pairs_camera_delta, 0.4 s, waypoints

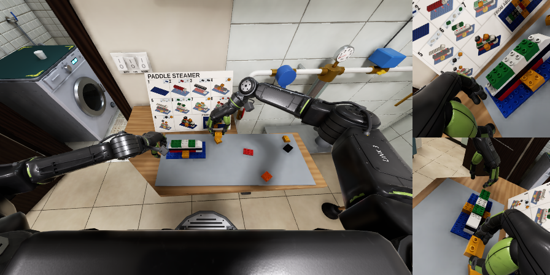R 55 -23 620, 0 78 63, -100 -1 1, 25, tips 16 27 124, 24 68 125, 8 68 125, -10 43 56, -22 42 51. L -203 56 613, -2 57 82, -16 81 -57, 41, tips 15 -19 124, 24 -75 125, 6 -75 125, -10 -41 65, -22 -40 58. Base. Head 0 54. Camera 609, 0 -59 -81

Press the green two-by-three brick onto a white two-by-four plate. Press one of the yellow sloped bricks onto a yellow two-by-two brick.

R: position x=-158 y=+1 z=+18 rotation rx=+0.1 ry=-0.9 rz=-1.1 grip=-15 thumb thumb_x=+3 thumb_y=+32 thumb_z=-13 index index_x=-2 index_y=-18 index_z=-6 middle middle_x=-2 middle_y=-16 middle_z=-7 ring ring_x=+0 ring_y=+0 ring_z=+0 little little_x=+1 little_y=+0 little_z=+0 | L: position x=-1 y=+6 z=+8 rotation rx=-0.1 ry=+0.3 rz=+0.3 grip=+1 thumb thumb_x=+0 thumb_y=+0 thumb_z=+0 index index_x=+0 index_y=+0 index_z=+0 middle middle_x=+0 middle_y=+0 middle_z=+0 ring ring_x=+0 ring_y=+1 ring_z=+1 little little_x=+0 little_y=+0 little_z=+0 | base forward=+0 left=+0 turn_left=+0.0
